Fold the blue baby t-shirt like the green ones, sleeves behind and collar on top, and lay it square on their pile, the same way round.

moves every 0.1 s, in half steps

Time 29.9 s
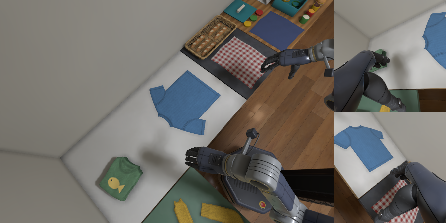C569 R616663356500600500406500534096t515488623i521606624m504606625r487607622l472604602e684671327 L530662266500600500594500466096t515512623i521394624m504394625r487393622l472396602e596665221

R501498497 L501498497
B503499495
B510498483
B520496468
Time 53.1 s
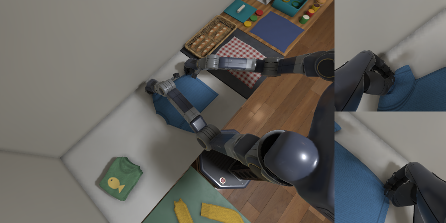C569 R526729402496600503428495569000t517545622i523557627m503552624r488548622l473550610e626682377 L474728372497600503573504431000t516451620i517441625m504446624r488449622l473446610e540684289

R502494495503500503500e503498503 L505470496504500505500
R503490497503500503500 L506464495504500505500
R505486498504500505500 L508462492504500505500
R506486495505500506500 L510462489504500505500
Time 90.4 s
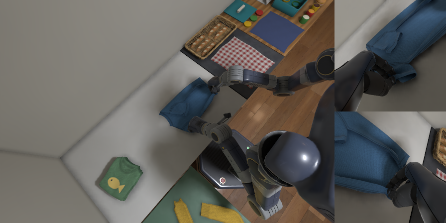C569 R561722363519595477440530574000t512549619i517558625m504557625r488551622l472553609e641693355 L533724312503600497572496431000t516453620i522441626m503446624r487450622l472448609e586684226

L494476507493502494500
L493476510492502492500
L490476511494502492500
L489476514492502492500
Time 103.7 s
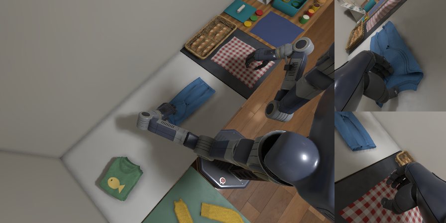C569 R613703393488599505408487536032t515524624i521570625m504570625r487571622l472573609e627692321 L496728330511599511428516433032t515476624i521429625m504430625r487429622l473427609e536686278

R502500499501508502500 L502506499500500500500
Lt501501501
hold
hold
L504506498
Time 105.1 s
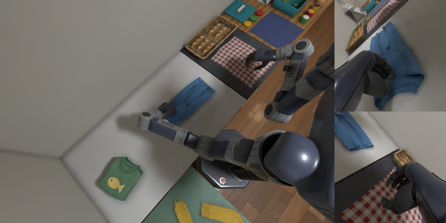C569 R613703393487599505409486539032t515524624i521570625m504570625r487571622l472573609e625691320 L497729331512599512428517433000t516451617i521441623m504440623r487437622l472435609e537686278

L503500501t500504503i500501500m500499501r500504500l500504500
L503498503502500499500t500504503i500501501m500503501
L505498502
L505500502t499504503i500500502m500503501r500502500l500502500
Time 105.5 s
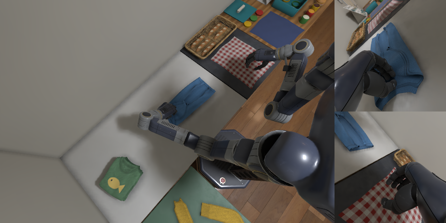C569 R613703393487599505409486539032t515524624i521570625m504570625r487571622l472573609e625691320 L498729332513598513428518433007t516461623i521440625m504440625r487441622l472439609e537686278

L504500500499500498500i500503501m500503500
Lt501489496i500506498m500504498r500504500l500504500
L503502501502500499500t503473488i499514494m500508497r500505500l500505500
Lt505463480i499519491m501511495r500505500l500505500
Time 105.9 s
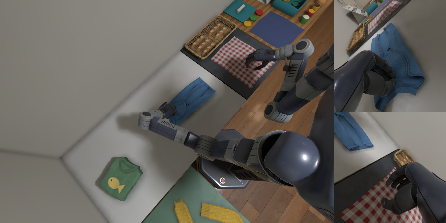C569 R613703393487599505409486539032t515524624i521570625m504570625r487571622l472573609e625691320 L498729332514598513428519433000t516454622i521445624m504445624r487445622l472443609e537686278

Lt504471483
L504498498t505475485
Lt504480487i495515493r500501500
L502500499t499513508i496498503m500501502r500505500l500505500
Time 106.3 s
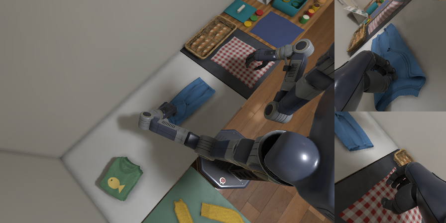C569 R613703393487599505409486539032t515524624i521570625m504570625r487571622l472573609e625691320 L499729332514598513428519433000t516441616i524450622m504447623r487448622l472446609e538686278

Lr500505500
Li499500502m500502502
Lt501510505i499505499m500505500l501502500
Li499506499m500506500r500501500
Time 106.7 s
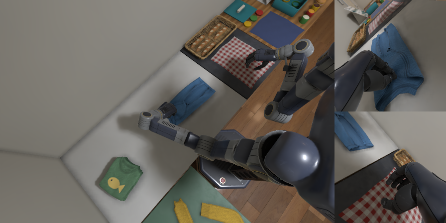C569 R613703393487599505409486539032t515524624i521570625m504570625r487571622l472573609e625691320 L499728332514598513428519433000t514444620i522447626m503448626r487452622l472451609e537686278

Lt501508504m501502499
Lt503495497i498511495m501506496
L502500499t505480489i497520491m502510494
L502498499t506472483i496526488m502514494
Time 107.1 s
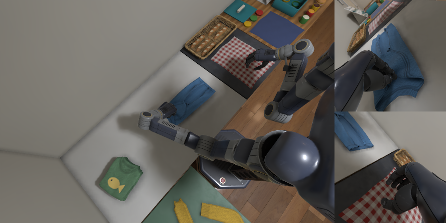C569 R613703393487599505409486539032t515524624i521570625m504570625r487571622l472573609e625691320 L499728333514598513428519433000t514443620i522448626m503449625r487453622l473451609e537686278

hold
Lt506474484m502514493
Lt507473483
hold
L499496498t506479488i497520491m502509495r500498500l500498500
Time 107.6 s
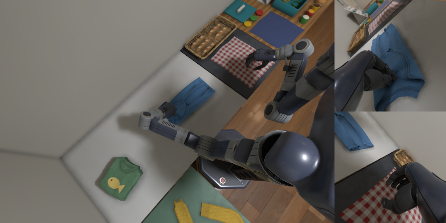C569 R613703393487599505409486539032t515524624i521570625m504570625r487571622l472573609e625691320 L499728333514598513428519433000t513442620i522449626m503451626r487453622l473451609e538686278

L499488498t504493497i498512495m502505497r500499500
L499482498499500503500t502516503i500495500m501494499r500491500l500492500
L498480496497502503500t502522504i499494500m501494500r500491500l499492500
L499482494495502504500t501519504i499497499m501493500l500492500
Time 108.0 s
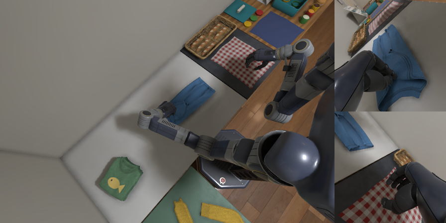C569 R613703393487599505409486539032t515524624i521570625m504570625r487571622l472573609e625691320 L498725332513598512427517433000t514446620i522447626m503450624r487446622l472445609e537686279

L496484491495500504500t501520505i500494499m500495501r500497500
L494488492497500503500t500521505i501491501m500491501r500494500l500494500
L492490492497500503500t500527504i501487501m499484502r500491500l500490500
L498494495497500503500t499526504i500487501m499485502r500491500l500492500
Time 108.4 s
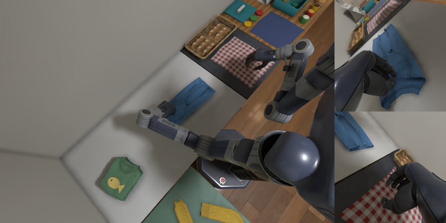C569 R613703393487599505409486539032t515524624i521570625m504570625r487571622l472573609e625691320 L497722330510599509427513433007t514462623i523439627m503442625r487439622l472437609e537686279

L501496497i499493500m500491501r500494500l500494500
Lt500504500i499497500m501497500
Lt501501501
hold
Lt501501502i499498500m500501499
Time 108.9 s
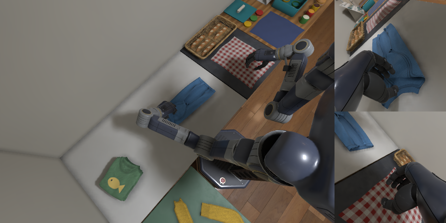C569 R613703393487599505409486539032t515524624i521570625m504570625r487571622l472573609e625691320 L496722330509599508427512433026t514474624i522433626m504434625r487433622l472431609e537686278

Lt501511503i498487502m501512490r501507496l501502499
Lt500525502i496473501m501522473r501520482l504517492
Lt500532499i495467498m502520459r502527461l507527477
Lt500528496i495474495m501510461r502520455l506526460
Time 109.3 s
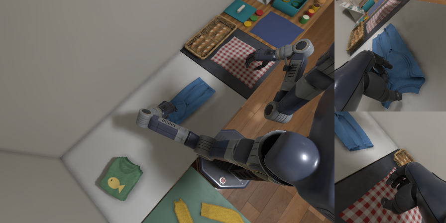C569 R613703393487599505409486539032t515524624i521570625m504570625r487571622l472573609e625691320 L496722330509599508427512433050t515495627i518408628m505455600r489453603l476448601e537686278

Li498487496m501503479r502507467l504514462
Li498494498m501500490r500500484
Lm500500496r500500495
Lt500501500
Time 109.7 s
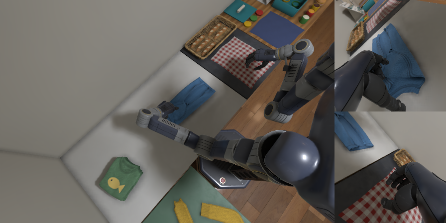C569 R613703393487599505409486539032t515524624i521570625m504570625r487571622l472573609e625691320 L496722330509599508427512433071t515512623i515396624m506457576r490461570l479462563e537686278

Lr500500498l500500498
Lr500500498
Ll500500498
Lt500498501i500501500r500499498l500499498
Lt500486502i500509502
L502500499t500483501i500511501
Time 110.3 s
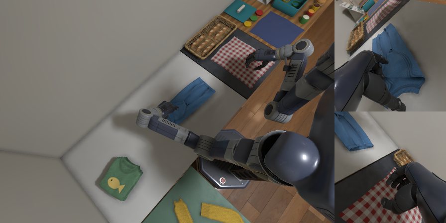C569 R613703393487599505409486539032t515524624i521570625m504570625r487571622l472573609e625691320 L496722330509599508427512433068t515509624i515397624m506456575r490460566l479461560e537686278

L503502501i500516501
L503502501t500491499i500512500
L503502501t500488500i500512500
L503502501498500501500t500485500i500512500
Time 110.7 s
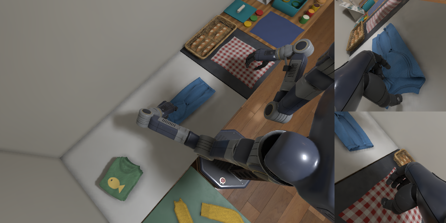C569 R613703393487599505409486539032t515524624i521570625m504570625r487571622l472573609e625691320 L497723331509599508427512433042t515492624i515414625m506456575r490460566l479461560e537686279

L503502501t500486500i500512500
L503502501t500499500i500504500
L502502499t501492499i501510499m500500498r500500499l500500498
L502504499t501500500i500504500m501500500r500499500l500500499
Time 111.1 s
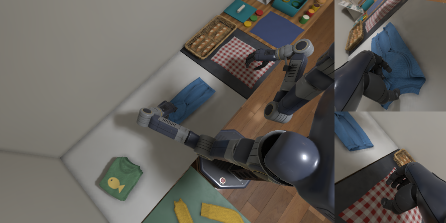C569 R613703393487599505409486539032t515524624i521570625m504570625r487571622l472573609e625691320 L497724331509599508427511433027t515482624i515424625m506456574r490460566l479461560e537686279

L503504501499500503500t500497500i500505500r500499500
L503502501t500496499i500505499m500500501
L503502501t501482496i502518496m500500497r500500497l500500498
L502504499t500496500i500504500m499500500r500501500l501500500
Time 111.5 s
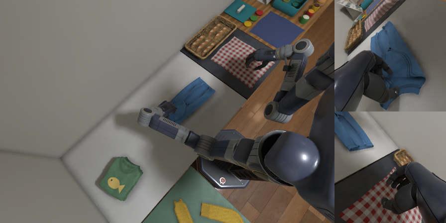C569 R613703393487599505409486539032t515524624i521570625m504570625r487571622l472573609e625691320 L497724331508599507427510433014t516474623i516434624m506456574r490459566l478461559e537686279

L502504499t501490498i501509498m500500498r500500498l501500499
L502502499t499510502i498489502m500500502r500500502l500500502
L503502501498500501500
L503502501
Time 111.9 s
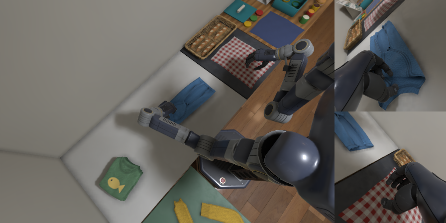C569 R613703393487599505409486539032t515524624i521570625m504570625r487571622l472573609e625691320 L497725331507600506427510433015t515474624i515433625m506457574r490460566l478461559e537686279

L502502499
L502502499501500502500
L502502499
L502502499
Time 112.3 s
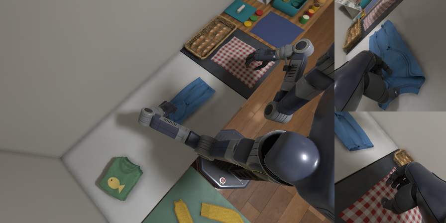C569 R613703393487599505409486539032t515524624i521570625m504570625r487571622l472573609e625691320 L497726332507600506427509433020t515478624i515429625m506457574r490460566l478461560e538686278

L502502499
L502504499
L502504499
L502506499
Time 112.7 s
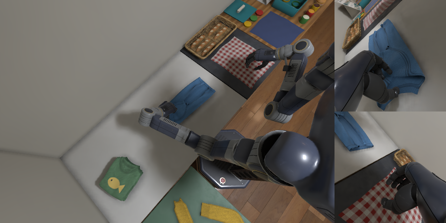C569 R613703393487599505409486539032t515524624i521570625m504570625r487571622l472573609e625691320 L497727332507600506427509433021t515478624i515429625m506457574r490460566l478461560e538686278

L502506499
L502506499
L501506497
L501506497
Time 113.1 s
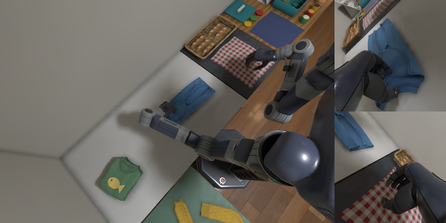C569 R613703393487599505409486539032t515524624i521570625m504570625r487571622l472573609e625691320 L497728332507600507427509433020t515478624i515429625m506457574r490460566l478461560e538686278

hold
L502506499t500500501
hold
Li500500501
hold
Lt501496500i501503500
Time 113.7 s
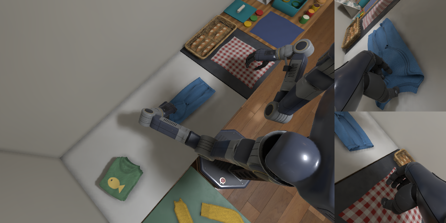C569 R613703393487599505409486539032t515524624i521570625m504570625r487571622l472573609e625691320 L497728332506600506427509433020t515477625i515428626m506457574r490460566l478461560e538686278

L504508500t501489498i501511498m500500498r500500498l501500498
L505508502501500497500t501483496i502516496m500500497r500500497
Lt501485496i502515496m500500497l501500497
L504504500t501488497i502513497m500500497r500500497l501500497
